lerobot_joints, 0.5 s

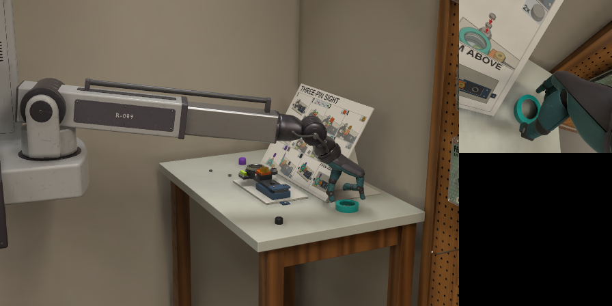R joints 13 83 222 4 -46 -6, 841 -157 36, 0 1 -100, 99 -15 0, 45, tips 15 3 122, 15 91 122, 7 36 87, -8 31 78, -18 32 70. Torso joints 704. Base. Camera -84 -1946 733, 30 91 -28, 95 -31 0
{"j1.pos": 13.1, "j2.pos": 82.7, "j3.pos": 222.0, "j4.pos": 4.3, "j5.pos": -45.8, "j6.pos": -6.0, "grip.pos": 49, "thumb_x.pos": 15.2, "thumb_y.pos": 3.5, "thumb_z.pos": 122.3, "index_x.pos": 14.8, "index_y.pos": 91.3, "index_z.pos": 121.8, "middle_x.pos": 6.7, "middle_y.pos": 36.2, "middle_z.pos": 86.8, "ring_x.pos": -8.4, "ring_y.pos": 31.5, "ring_z.pos": 78.0, "little_x.pos": -18.0, "little_y.pos": 31.8, "little_z.pos": 70.2, "t1.pos": 704.3, "forward.pos": 0.0, "left.pos": 0.0, "turn_left.pos": 0.0}

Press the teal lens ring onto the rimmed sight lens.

{"j1.pos": 13.0, "j2.pos": 81.1, "j3.pos": 224.8, "j4.pos": 3.8, "j5.pos": -44.6, "j6.pos": -6.0, "grip.pos": 49, "thumb_x.pos": 14.9, "thumb_y.pos": 4.0, "thumb_z.pos": 122.4, "index_x.pos": 14.9, "index_y.pos": 90.4, "index_z.pos": 122.1, "middle_x.pos": 6.7, "middle_y.pos": 36.3, "middle_z.pos": 87.0, "ring_x.pos": -8.4, "ring_y.pos": 31.3, "ring_z.pos": 77.4, "little_x.pos": -17.7, "little_y.pos": 32.1, "little_z.pos": 70.9, "t1.pos": 704.3, "forward.pos": 0.0, "left.pos": 0.0, "turn_left.pos": 0.0}
